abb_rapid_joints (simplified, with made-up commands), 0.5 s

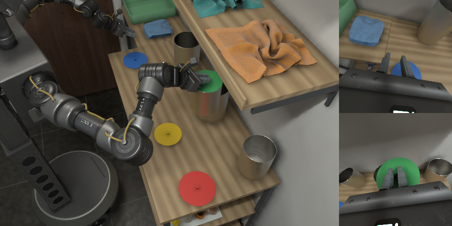R joints 105 76 -80 117 -66 -30 -49, 593 -492 391, 87 -12 -48, -14 -99 -2, 13. L joints 86 43 -109 100 -20 -32 -72, 688 220 134, 74 -28 -61, -35 -94 0, 29. Torso joints 758. Camera -5 -1069 1207, 37 50 -78, 80 -60 -1
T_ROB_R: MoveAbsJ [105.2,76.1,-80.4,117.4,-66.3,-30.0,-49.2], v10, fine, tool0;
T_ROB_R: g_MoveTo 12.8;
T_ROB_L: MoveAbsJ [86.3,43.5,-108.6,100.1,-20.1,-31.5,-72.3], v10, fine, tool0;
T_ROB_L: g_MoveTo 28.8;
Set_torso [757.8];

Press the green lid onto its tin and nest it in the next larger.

T_ROB_R: MoveAbsJ [98.6,78.5,-80.2,96.7,-53.5,-28.8,-66.4], v300, fine, tool0;
T_ROB_R: g_MoveTo 0.0;
T_ROB_L: MoveAbsJ [86.3,43.6,-108.6,100.2,-20.0,-31.5,-72.4], v10, fine, tool0;
